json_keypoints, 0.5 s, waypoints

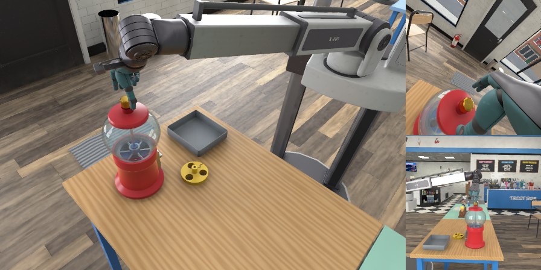R 682 -490 368, 0 1 -100, -47 -88 -1, 85, tips 15 -3 122, 24 97 121, 6 97 123, -9 32 78, -18 32 70. Base. Camera 1153 -5 835, -65 -34 -68, -49 87 3
{"arm": {"points": [681.9, -491.2, 488.3, 706.9, -444.2, 368.7, 657.7, -536.7, 367.9], "thumb": [15.2, -2.5, 122.0], "index": [23.5, 97.4, 121.0], "middle": [6.4, 97.2, 122.8], "ring": [-9.1, 31.8, 78.5], "little": [-18.4, 32.5, 70.1]}, "base": [0.0, 0.0, 0.000]}

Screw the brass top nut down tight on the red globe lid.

{"arm": {"points": [679.4, -489.5, 480.3, 664.0, -457.7, 360.4, 695.3, -520.2, 360.2], "thumb": [15.3, 14.0, 122.0], "index": [23.5, 79.8, 122.8], "middle": [6.3, 75.8, 122.8], "ring": [-9.2, 31.6, 78.0], "little": [-18.1, 32.7, 70.6]}}
